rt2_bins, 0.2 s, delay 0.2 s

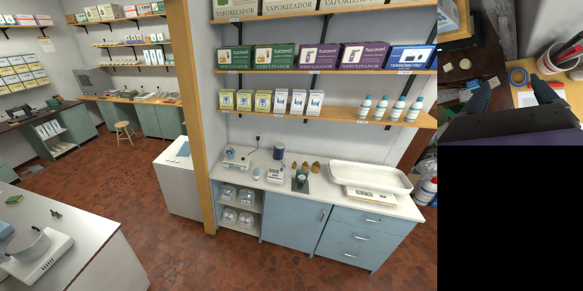R 648 -402 110, 50 -5 -86, -8 -100 1, 84. Base. Camera -2952 -1958 1231, -25 80 -54, 96 26 -7

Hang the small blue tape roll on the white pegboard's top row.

0 130 125 125 128 129 129 28 128 128 128
